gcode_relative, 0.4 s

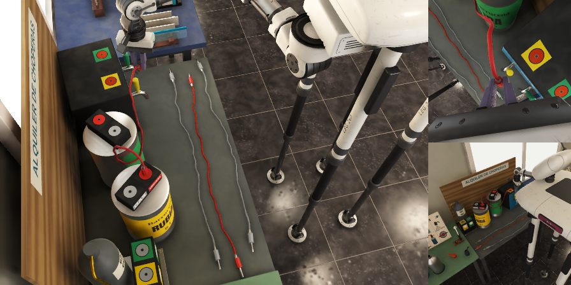R 717 -215 288, 5 10 -99, 94 -34 1, 15. Base. Camera 708 740 1305, -13 -51 -85, -97 24 0

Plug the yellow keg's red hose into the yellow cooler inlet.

G91 G1 X64.0 Y-7.1 Z46.0 A21.5 B-7.2 C-3.2 S0.1
